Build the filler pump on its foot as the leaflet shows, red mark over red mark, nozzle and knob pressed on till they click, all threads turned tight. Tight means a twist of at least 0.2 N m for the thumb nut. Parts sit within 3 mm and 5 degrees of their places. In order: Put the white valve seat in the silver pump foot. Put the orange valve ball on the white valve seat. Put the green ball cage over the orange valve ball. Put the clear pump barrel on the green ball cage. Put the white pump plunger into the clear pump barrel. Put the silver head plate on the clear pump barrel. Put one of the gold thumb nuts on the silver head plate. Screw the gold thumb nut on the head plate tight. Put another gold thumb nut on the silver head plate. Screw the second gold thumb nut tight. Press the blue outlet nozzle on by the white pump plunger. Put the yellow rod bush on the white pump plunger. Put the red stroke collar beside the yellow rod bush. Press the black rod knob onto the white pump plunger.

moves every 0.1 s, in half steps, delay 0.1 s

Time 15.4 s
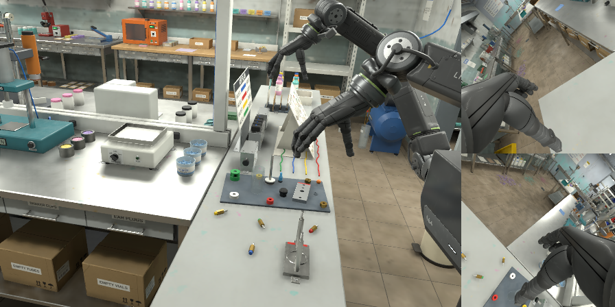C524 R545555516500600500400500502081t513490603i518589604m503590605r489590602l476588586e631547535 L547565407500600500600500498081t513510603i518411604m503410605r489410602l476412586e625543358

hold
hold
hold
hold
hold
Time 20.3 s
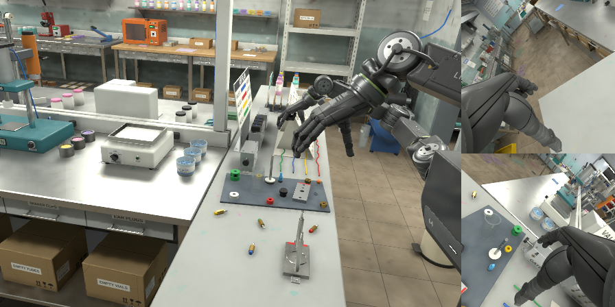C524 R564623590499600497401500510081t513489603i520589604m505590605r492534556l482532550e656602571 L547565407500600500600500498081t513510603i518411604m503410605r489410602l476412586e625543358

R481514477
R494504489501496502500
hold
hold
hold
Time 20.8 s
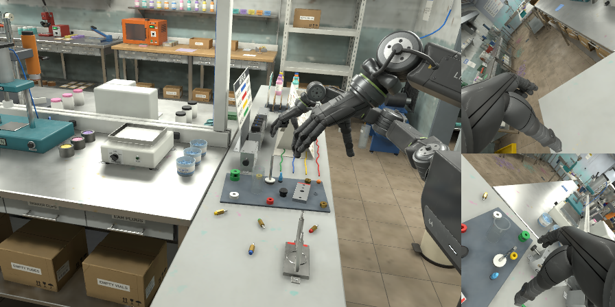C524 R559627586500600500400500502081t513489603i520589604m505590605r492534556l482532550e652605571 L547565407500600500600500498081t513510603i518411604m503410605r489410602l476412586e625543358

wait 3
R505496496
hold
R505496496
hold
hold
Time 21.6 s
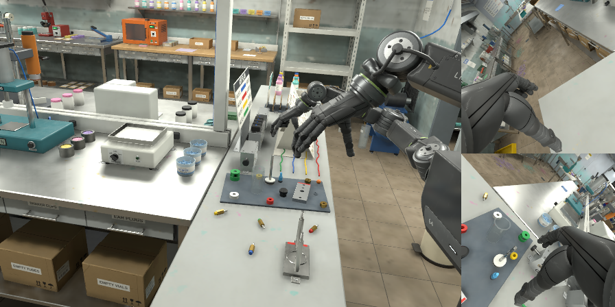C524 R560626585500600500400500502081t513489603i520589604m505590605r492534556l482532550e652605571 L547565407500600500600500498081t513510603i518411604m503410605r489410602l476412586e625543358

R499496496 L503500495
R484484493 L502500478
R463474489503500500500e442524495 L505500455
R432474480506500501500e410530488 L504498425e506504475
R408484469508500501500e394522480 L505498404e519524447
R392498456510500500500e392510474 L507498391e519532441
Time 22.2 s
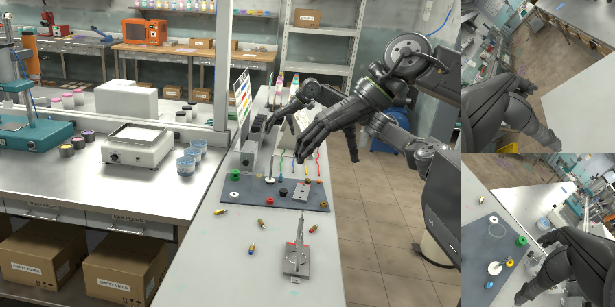C524 R554623584500600501400500502081t513489603i520589604m505590605r492534556l482532550e644608570 L547565401500600500600500498081t513510603i518411604m503410605r489410602l476412586e626544354

R390510447510502500500t500503501i500495501m500497500e401496469 L508500388e517536438
R397522436510502500500t500508501i500489501m500492500e412496468 L508500388e519532447
R406532432511500501500t500511501i500486501m500488500 L508500396e516530453
R415544427510500502500t500512500i500488500m500488500 L508498414
R424554422508500501500t500511500i500489500m500488500 L507500438
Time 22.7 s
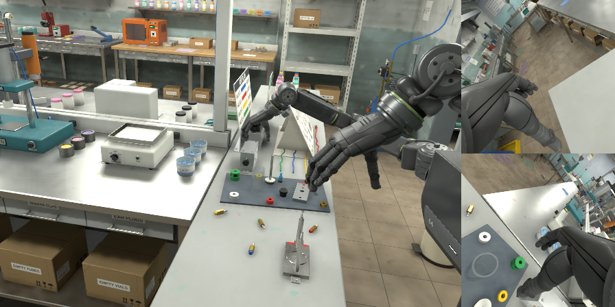C524 R529627571501600508400501502068t513498605i520577606m505580605r492534556l482532550e623609564 L548565375500600501600500498081t513510603i518411604m503410605r489410602l476412586e631552341

R433564420507500502500t500512500i500496500m500488500 L504498466
R443572420507500502500t500507500i500496500m500495500
R454582424507500502500t500506500i500497500m500495500
R465592431506500501500t501514498i500492499m500494498r500500499 L504498499
R474600442506500501500t500501500i500498500m500498500
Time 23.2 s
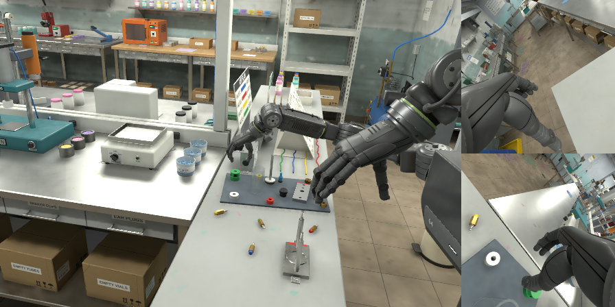C524 R515643554501599514400500502045t513511604i520568605m505568605r492534556l482532550e611614557 L548565369500600500600500498081t513510603i518411604m503410605r489410602l476412586e632554338

R482602455t501514498i500492499m500492499
R490590472t499495501i500502500m500502501
R496570485
R501540494t499492501 L503500500
hold
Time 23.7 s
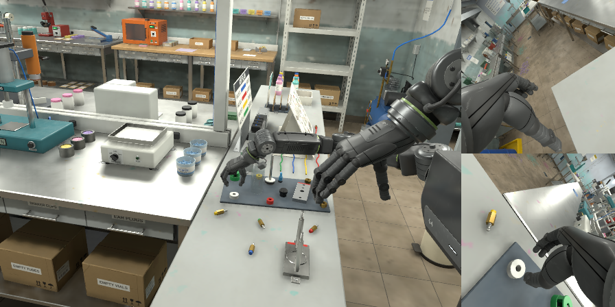C524 R511663547501599516400500502038t513515605i520565605m505566605r492534555l482532550e608623553 L548565369500600500600500498081t513510603i518411604m503410605r489410602l476412586e632554338

hold
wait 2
R502500499
L504498499
R500502500
R501500502
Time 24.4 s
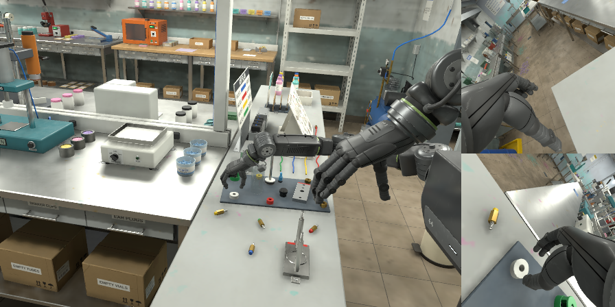C524 R511664547500599516400500502042t512512605i520566605m505567605r492534555l482532550e608624553 L548565369500600500600500498081t513510603i518411604m503410605r489410602l476412586e632554338

hold
hold
R506518501e500502500
R508538501e503508500
R507546499
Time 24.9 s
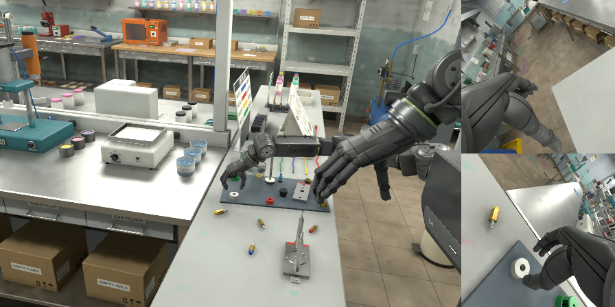C524 R511666547501599516400500502042t512512605i520566605m505567605r492534555l482532550e608624553 L548565369500600500600500498081t513510603i518411604m503410605r489410602l476412586e632554338

R504540499
R502526499
hold
hold
Rt500504500i500498500m500497500
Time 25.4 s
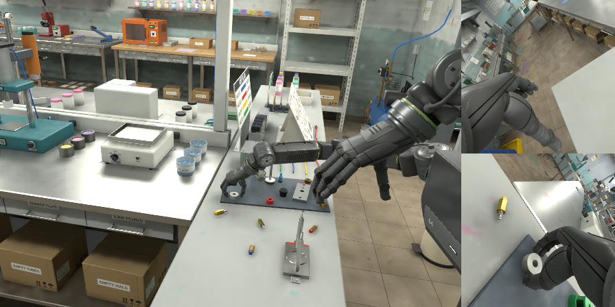C524 R511673547501599516400500502042t512512605i520566605m505567605r492534555l482532550e609626553 L548565369500600500600500498081t513510603i518411604m503410605r489410602l476412586e632554337

Rt500507500i500495500m500495500
Rm500495500
Rt500505500i500496500m500495500
Rt500504500i500496500m500495500
Rt500500499i500501500m500498500
Rt501503499i500499500m500500499
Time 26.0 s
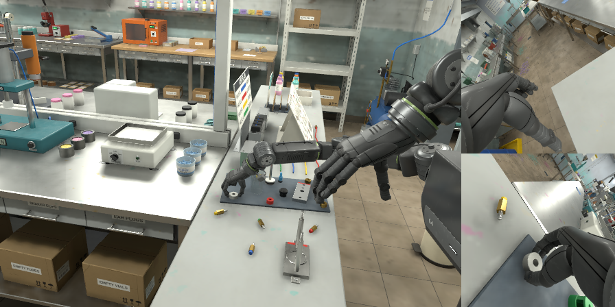C524 R512673547500599516400500502031t512518605i520562605m505561605r492534555l482532550e609626553 L548565369500600500600500498081t513510603i518411604m503410605r489410602l476412586e632554337

Ri500501500r500500499l500501499
Rt500505500i500498500m500499500r500500498
Rt500504500m500498500l500500498
Rl500500498
hold
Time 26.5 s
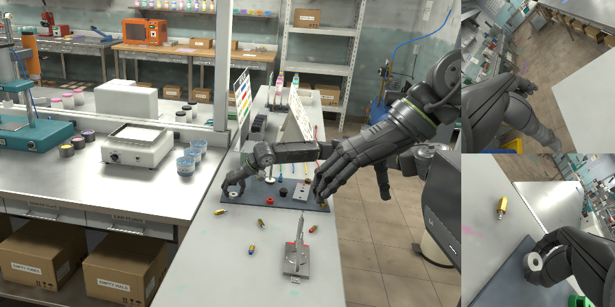C524 R511673547500599516400500502030t513519605i520562605m505561605r492534554l482533549e609626553 L548565369500600500600500498081t513510603i518411604m503410605r489410602l476412586e632554337

hold
hold
R503498500
R503496500
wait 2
R501478482
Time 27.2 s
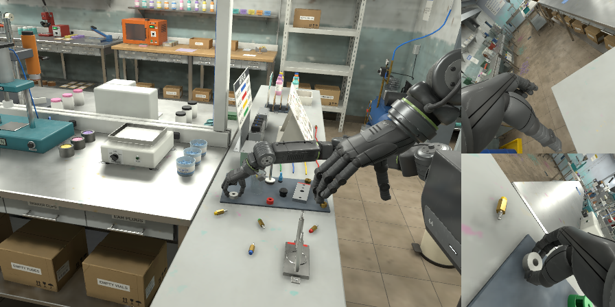C524 R512673547500599516400500502030t513519605i520562605m505561605r492534553l482533547e609626553 L548565369500600500600500498081t513510603i518411604m503410605r489410602l476412586e632554337

R497458458
R498440427
R497434404
R501432389
R506436383
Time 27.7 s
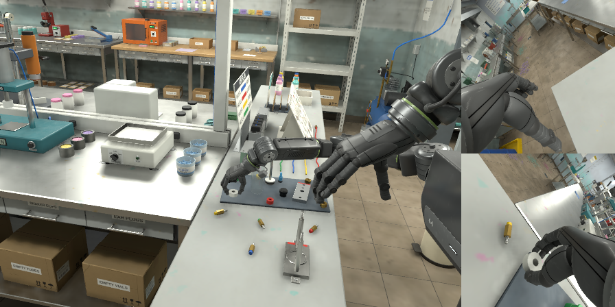C524 R511663534500599516400500502030t513519605i520562605m505561605r492534553l482533547e606624551 L548565369500600500600500498081t513510603i518411604m503410605r489410602l476412586e632554337

R514438381e467472475
R521442380e466452476
R530444381e466436476
R540446383e472432479
R549450386e474426477 Le498498501
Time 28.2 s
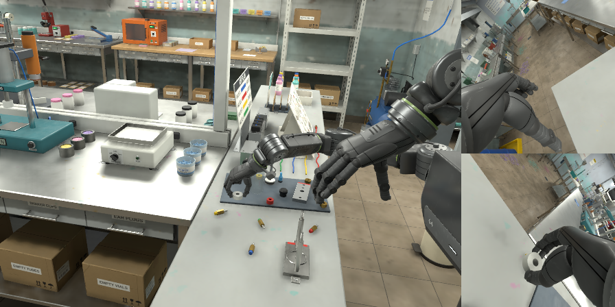C524 R514650508500599516400500502030t513519605i520562605m505561605r492534553l482533547e599616546 L548565369500600500600500498081t513510603i518411604m503410605r489410602l476412586e632554338

R559454388e476424473
R571462394e481420474 Le498500504
R581468399499498498500e486416470
R590478404e491420469
R598484411e492420465
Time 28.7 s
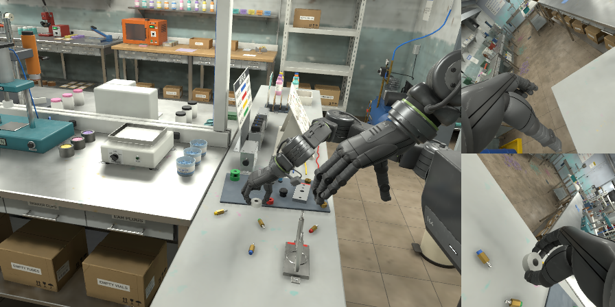C524 R527642486500599516400499502030t513519605i520562605m505561605r492534553l482533547e595599541 L548565368500600500600500498081t513510603i518411604m503410605r489410602l476412586e633554338

R606498417e494424461
R608516426e493430457
R599542438e491438451
R586564451e488448443
R562574468e486466447
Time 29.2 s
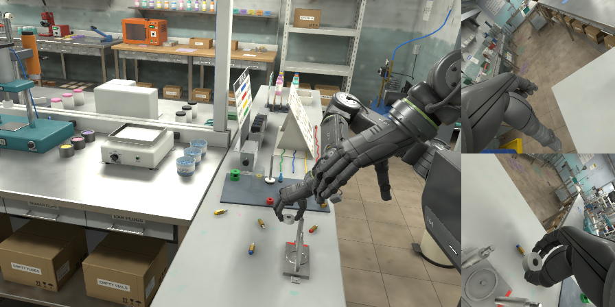C524 R550644467499599516400499501030t513519605i520562605m505561605r492534553l482533547e593583533 L549565368500600500600500498081t513510603i518411604m503410605r489410602l476412586e633554338

R537568486e486482457
R517544496e490494475
hold
hold
hold
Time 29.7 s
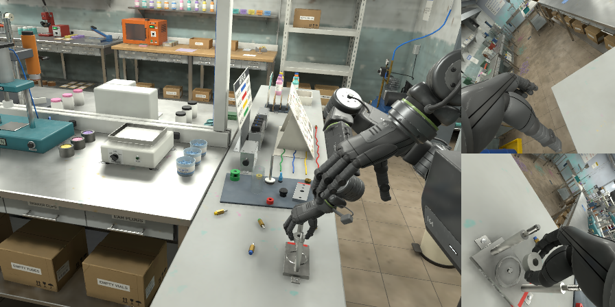C524 R557655464500599516400500502030t513519605i520562605m505561605r492534553l482533547e591578525 L548565368500600500600500498081t513510603i518411604m503410605r489410602l476412586e633554338

hold
hold
hold
R501500502
R500500503 L504498502
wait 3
R504514502e498496488
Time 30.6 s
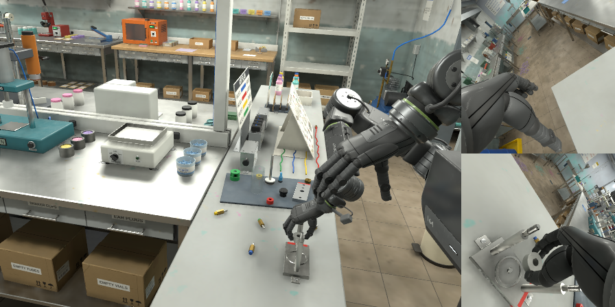C524 R557656464500599516400500501030t513519605i520562605m505561605r492534553l482533547e591578525 L549565368500600500600500498081t513510603i518411604m503410605r489410602l476412586e633554338

R506528501e495492481
R506538501e491500479
R504540502e487512484
R505542503
R505540503
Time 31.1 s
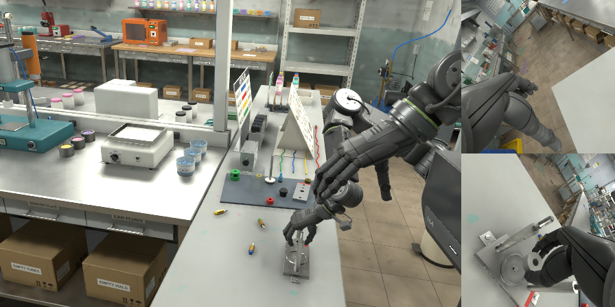C524 R557661464500599516400500501030t513519605i520562605m505561605r492534553l482533547e590578522 L549565368500600500600500498081t513510603i518411604m503410605r489410602l476412586e633554338

R505536503
R504528502
R504518502
hold
hold
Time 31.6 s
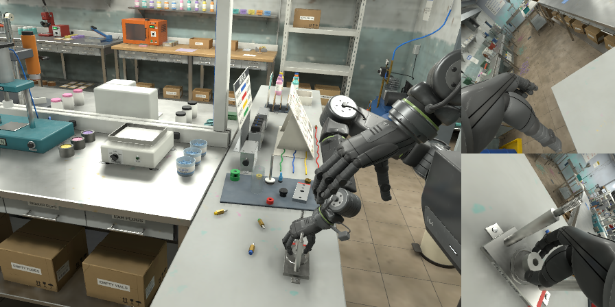C524 R557669464500599516400500501030t513519605i520562605m505561605r492534553l482533547e587583520 L549565368500600500600500498081t513510603i518411604m503410605r489410602l476412586e633554338

hold
R503504500
R503508500
R503512500
R501512502
R501510502
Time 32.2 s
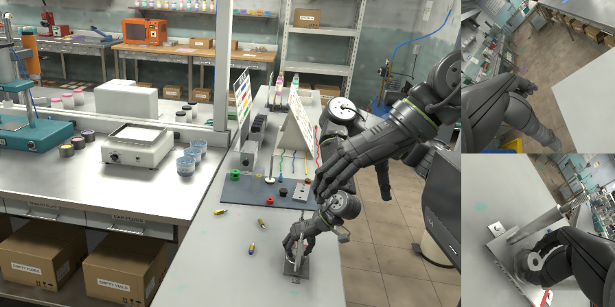C524 R558671464501599516400500501030t513519605i520562605m505561605r492534553l482533547e587585520 L549565368500600500600500498081t513510603i518411604m503410605r489410602l476412586e633554338

hold
hold
hold
Rt500501500i500499500m500499500
R501496502t500501500i500499500m500499500
R501492502t500499500i500501500m500501500
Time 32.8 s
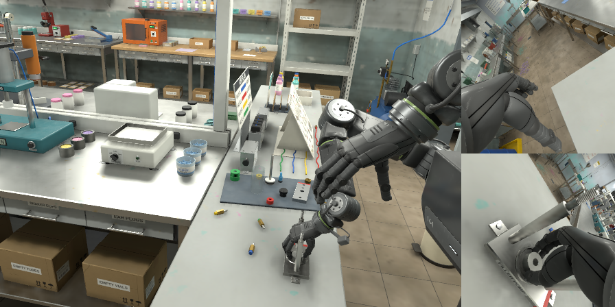C524 R558672464500599516400500501030t513519605i520562605m505561605r492534553l482533547e586586520 L549565368500600500600500498081t513510603i518411604m503410605r489410602l476412586e633554338

R503486500t500498500i500502500m500502500
R503466500t500497500i500503500m500503500e510474502
R503442500t500497500i500503500m500504500e519458508
R501410502t500494500i500504500m500504500r500500501l500500501e531442516
R502388506i500502500r500500502e543434525
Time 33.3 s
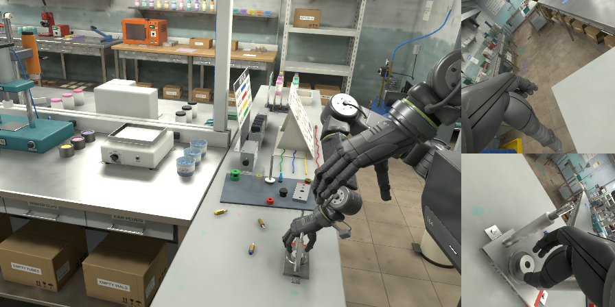C524 R558665464500599516400500501037t512516605i520565605m505565606r492534553l482533547e588582521 L548565368500600500600500498081t513510603i518411604m503410605r489410602l476412586e633554338

R504378525500496500500t500497500
R506386549500490500500t500506500i500497500m500496500l500500502
R508412583500480500500i500495500m500495500
R512438611500470500500i500495500m500494500e603506628
R518464627502466499500t500504500i500495500m500495500e614538639
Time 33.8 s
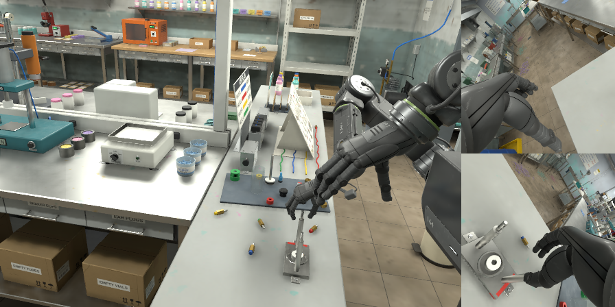C524 R558642474499599515400500494033t512517605i520563606m505563606r492534555l482533550e601570534 L549565368500600500600500498081t513510603i518411604m503410605r489410602l476412586e633554338

R521480632500466500500t500504499i500498499m500498499e622576638
R526492631500468500500t500501500i500498500m500498500e626612627
R527498632501468502500e629632606
R533504633503468500500t500499500e636634583
R535510633503470500500i500499500
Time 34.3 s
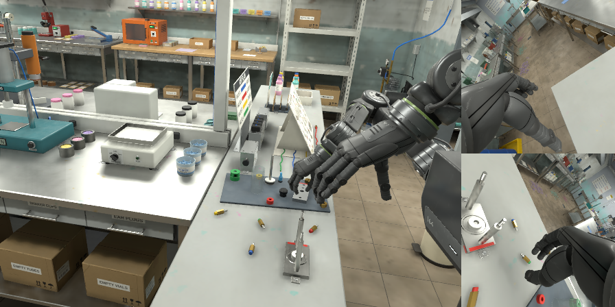C524 R562638500495599514404499471027t512520605i520560605m505559605r492534555l482533550e629588563 L549565369500600500600500498081t513510603i518411604m503410605r489410602l476412586e633554338

R540514632502470499500
R543516630502470499500
R544520629502470499500
R548522626503470500500
R551526624502470499500
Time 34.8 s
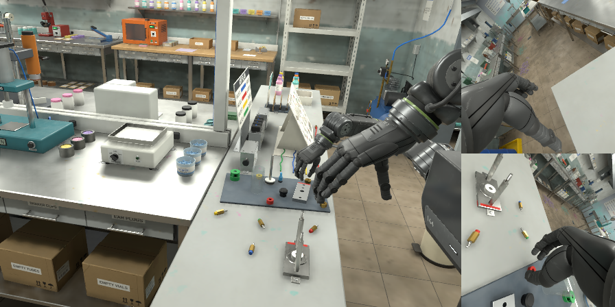C524 R571642532491599513415499447027t512520605i520559605m505559605r492534555l482533550e657613571 L549565369500600500600500498081t513510603i518411604m503410605r489410602l476412586e632554338

R554528621502470499500
R557532618502470499500e566516486
R561534618502470499500e555492489
R564538615502468499500e548474492
R563544611502468499500e535468495
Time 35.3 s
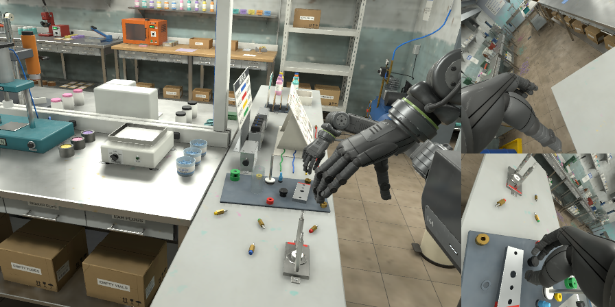C524 R584649558488599510430499429027t512520605i520559605m505559605r492534555l482533550e674622568 L549565369500600500600500498081t513510603i518411604m503410605r489410602l476412586e632554338

R561550605502466499500e520462499
R558556594502468499500e505460503
R546556573503476500500e503464503
R533554548503486497500e495472504
R519536523e498484501
